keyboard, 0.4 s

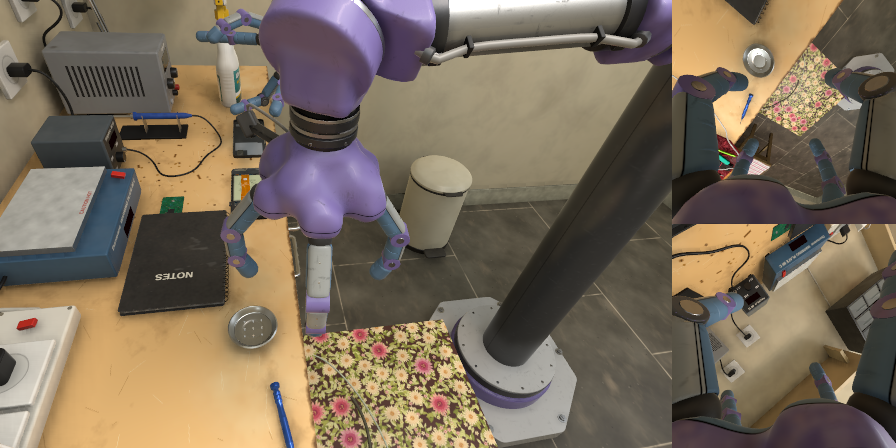R -186 327 757, -78 22 -58, -9 -96 -25, 142, tips 0 -84 179, 146 0 158, 0 77 179, -146 0 158. L 3 361 307, 0 100 0, -4 0 100, 142, tips 0 85 179, 77 0 179, 0 -77 179, -77 0 179. Camera 1264, 5 68 73, 100 -8 0

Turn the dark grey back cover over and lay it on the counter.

R> a1 f2 w4 k1 e6 l2 x30 thumb 0 11 0 middle 0 -15 0 L> x25 thumb 0 -12 0 index -7 0 0 middle 0 7 0 ring 7 0 0
